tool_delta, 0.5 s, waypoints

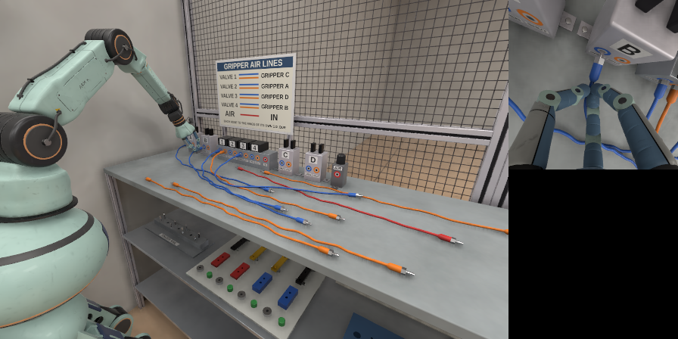R -304 311 1180, 33 90 28, 71 -4 -71, 0, tips 0 -14 147, 7 0 149, -2 1 148. Base. Camera 366, -1 34 94, 100 2 0

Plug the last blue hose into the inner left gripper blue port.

R518498509500500500543t500528482i461481463m534480466 B500500500
